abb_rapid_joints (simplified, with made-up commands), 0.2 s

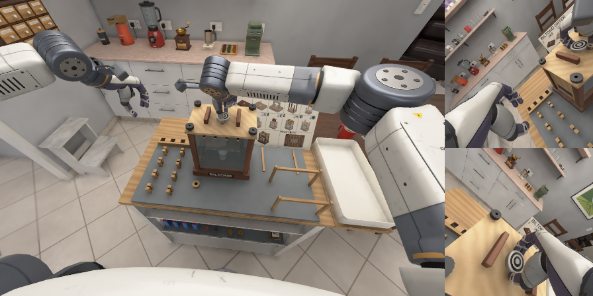R joints 97 6 -96 83 59 -83 78, 609 58 308, 1 -10 -99, 100 0 1, 41, tips 14 16 124, 25 72 125, 7 72 125, -10 43 56, -22 42 51. L joints 123 71 -116 111 82 -59 33, 545 327 365, 0 0 -100, -99 17 0, 39, tips 15 -20 124, 23 -74 125, 6 -74 125, -10 -40 66, -21 -39 59. Torso joints 866. Base. Head 6 50. Camera 124 7 694, 64 7 -76, 11 -99 0
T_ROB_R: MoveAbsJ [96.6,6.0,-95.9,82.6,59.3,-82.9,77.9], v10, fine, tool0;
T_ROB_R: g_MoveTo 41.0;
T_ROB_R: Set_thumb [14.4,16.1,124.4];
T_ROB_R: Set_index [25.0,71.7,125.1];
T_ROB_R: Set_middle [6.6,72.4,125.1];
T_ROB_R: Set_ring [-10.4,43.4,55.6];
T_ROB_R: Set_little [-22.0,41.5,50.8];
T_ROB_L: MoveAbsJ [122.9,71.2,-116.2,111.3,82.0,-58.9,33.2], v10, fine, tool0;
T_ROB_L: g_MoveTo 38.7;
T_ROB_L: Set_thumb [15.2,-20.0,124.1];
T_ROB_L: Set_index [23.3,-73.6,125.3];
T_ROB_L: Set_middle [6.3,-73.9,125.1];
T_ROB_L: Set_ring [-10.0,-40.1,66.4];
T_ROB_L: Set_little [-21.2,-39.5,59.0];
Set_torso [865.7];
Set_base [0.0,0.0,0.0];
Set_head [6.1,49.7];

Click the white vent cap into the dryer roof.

T_ROB_R: MoveAbsJ [96.2,5.7,-96.5,82.2,59.5,-82.5,77.9], v30, fine, tool0;
T_ROB_R: g_MoveTo 26.3;
T_ROB_R: Set_thumb [18.4,47.1,116.4];
T_ROB_R: Set_index [22.8,56.2,121.2];
T_ROB_R: Set_middle [6.0,56.6,120.0];
T_ROB_R: Set_ring [-10.7,43.7,55.4];
T_ROB_R: Set_little [-21.5,41.5,50.8];
T_ROB_L: MoveAbsJ [122.8,71.0,-116.2,110.7,82.3,-58.7,32.8], v20, fine, tool0;
T_ROB_L: g_MoveTo 38.9;
T_ROB_L: Set_thumb [15.4,-19.9,124.1];
T_ROB_L: Set_index [23.8,-74.0,125.5];
T_ROB_L: Set_middle [6.2,-74.2,125.1];
T_ROB_L: Set_ring [-10.2,-39.5,66.2];
T_ROB_L: Set_little [-21.0,-39.4,59.1];
